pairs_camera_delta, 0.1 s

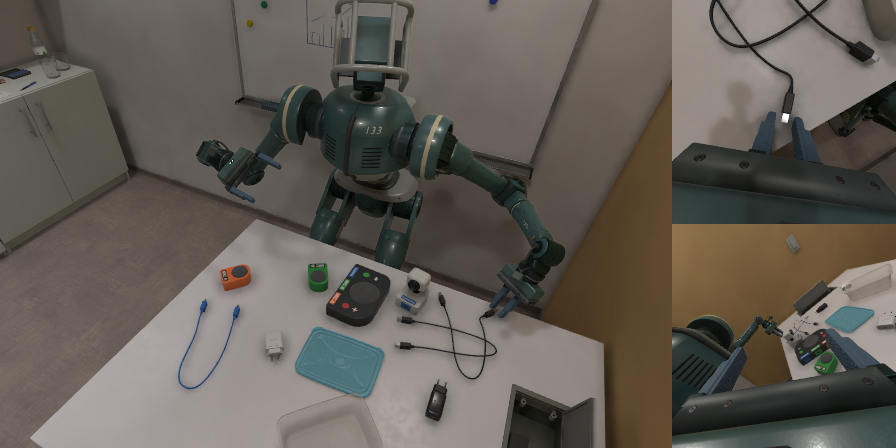R -197 -115 1113, 83 43 -36, -54 78 -30, 110. L 448 235 1129, -43 79 44, -39 -60 69, 24. Base. Camera 907, 3 -77 -64

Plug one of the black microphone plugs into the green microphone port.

R: position x=+0 y=+0 z=+0 | L: rotation rx=+0.1 ry=+0.0 rz=+0.0 grip=-24
